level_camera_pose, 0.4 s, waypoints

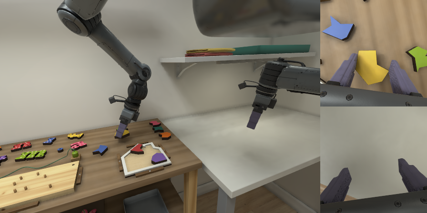R 383 266 607, -17 98 11, 57 0 82, 94. L -194 313 656, -44 90 2, 3 0 100, 64. Base. Camera 365, -1 29 96, 100 4 0
R596567402483598511557500582094 L452578414456590502503500600064 B500500500

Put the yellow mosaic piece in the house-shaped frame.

L457575404464590525556500583054
